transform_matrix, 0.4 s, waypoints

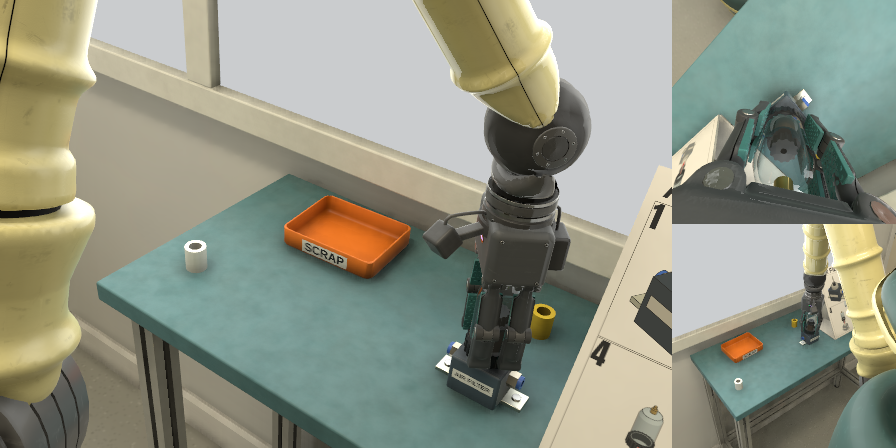R 330 -617 871, 0 -1 -100, 100 -7 0, 46. Camera -217 -425 1353, 84 -4 -54, -1 -100 5
matrix: 0.065 0.998 -0.003 0.330 0.998 -0.065 -0.008 -0.617 -0.008 -0.003 -1.000 0.871; gripper: 0.046

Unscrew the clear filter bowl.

matrix: 0.075 0.997 -0.003 0.330 0.997 -0.075 0.003 -0.617 0.003 -0.003 -1.000 0.871; gripper: 0.060
